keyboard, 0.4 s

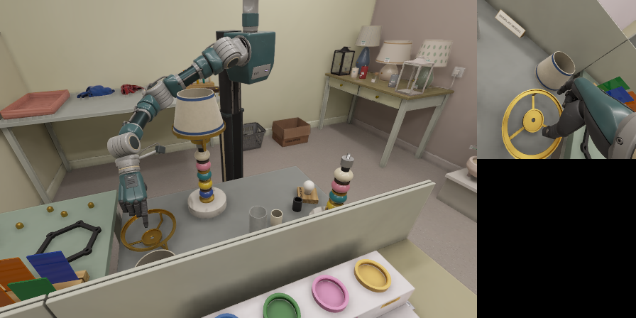R -304 526 544, 0 100 0, 37 0 -93, 55, tips 15 -1 124, 15 94 125, 6 44 74, -10 40 66, -21 39 59. Base. Camera 659, -1 52 86, 100 1 0

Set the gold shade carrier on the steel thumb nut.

> a8 f37 w10 q1 x1
